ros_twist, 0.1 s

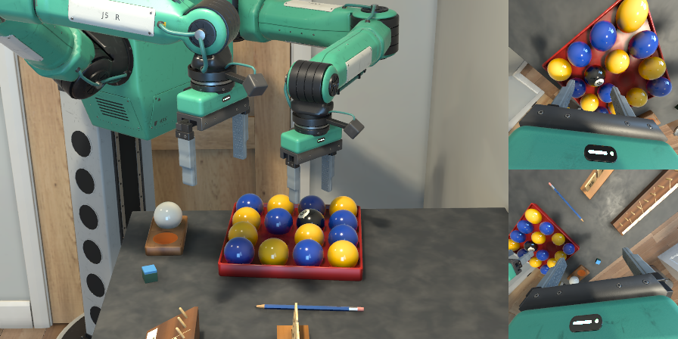R 568 -432 1077, 0 0 -100, 0 -100 0, 110. L 550 -140 916, -1 0 -100, -25 -97 0, 70. Camera 1313 -1336 1571, -55 74 -40, 81 59 -2

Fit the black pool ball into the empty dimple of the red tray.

right_twist: {linear: {x: 0.000, y: 0.000, z: 0.000}, angular: {x: 0.00, y: 0.00, z: 0.00}}
right_gripper: {position: 0.110}
left_twist: {linear: {x: 0.010, y: -0.018, z: -0.077}, angular: {x: 0.00, y: 0.00, z: 0.00}}
left_gripper: {position: 0.070}
